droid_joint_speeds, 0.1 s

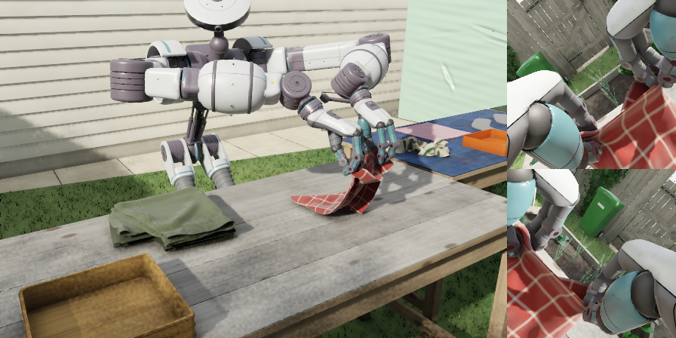R joints 129 33 -98 94 57 -50 50, 895 -7 984, 21 3 -98, 89 41 20, 0, tips 23 58 152, 30 75 154, 6 59 152. L joints 133 42 -103 103 50 -63 72, 869 132 984, 20 4 -98, -98 3 -20, 0, tips 23 -50 151, 29 -70 154, 6 -70 153. Torso joints 366. Base. Camera 1739 -795 1383, -81 48 -33, 51 86 -2

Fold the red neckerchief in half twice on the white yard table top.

[0.24, 0.18, 0.05, 0.37, 0.09, -0.24, 0.14, 1.00, 0.000, 0.000, 0.000, 0.000, 0.000, 0.000, 0.000, 0.000, 0.000, 0.22, 0.08, 0.12, 0.27, 0.24, -0.23, -0.05, 1.00, 0.000, 0.000, 0.000, 0.000, 0.000, 0.000, 0.000, 0.000, 0.000, -0.017, 0.000, 0.000, 0.00]
